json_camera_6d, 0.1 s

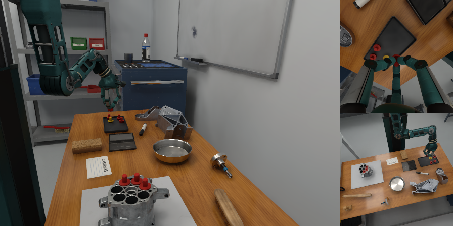R -294 -36 1068, -4 95 32, -87 13 -47, 6, tips 0 -11 151, 10 5 151, -10 6 151. Base. Camera 427, 3 -95 -31
{"arm": {"position": [-0.294, -0.036, 1.068], "rotation": [0.489, 0.297, -0.820, -0.871, 0.127, -0.474], "gripper": 0.006, "thumb": [0.000, -0.011, 0.151], "index": [0.010, 0.005, 0.151], "middle": [-0.010, 0.006, 0.151]}, "base": [0.000, 0.000, 0.000]}

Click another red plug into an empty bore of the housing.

{"arm": {"position": [-0.267, -0.063, 1.022], "rotation": [0.331, 0.306, -0.893, -0.943, 0.074, -0.325], "gripper": 0.024, "thumb": [0.000, 0.013, 0.135], "index": [-0.020, -0.011, 0.126], "middle": [0.021, -0.012, 0.125]}, "base": [0.000, 0.000, 0.000]}
